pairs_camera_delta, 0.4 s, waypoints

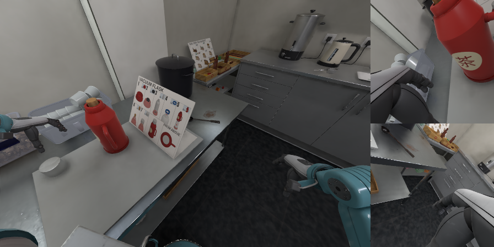R 347 192 456, 0 73 68, 25 -66 71, 96, tips 15 -12 123, 21 106 124, 4 106 125. L -541 62 515, 1 72 69, -7 69 -72, 93, tips 15 7 125, 21 -101 126, 4 -101 125. Base. Head 14 43. Camera 575, 0 -73 -68

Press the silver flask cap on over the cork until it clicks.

R: position x=+0 y=+0 z=+0 rotation rx=+0.0 ry=+0.1 rz=+0.0 | L: position x=-58 y=+93 z=+24 rotation rx=+0.2 ry=-0.1 rz=+0.6 grip=-1 thumb thumb_x=+0 thumb_y=+0 thumb_z=+0 index index_x=+0 index_y=+0 index_z=+0 middle middle_x=+0 middle_y=+0 middle_z=+0 | base forward=+0 left=+0 turn_left=+0.0
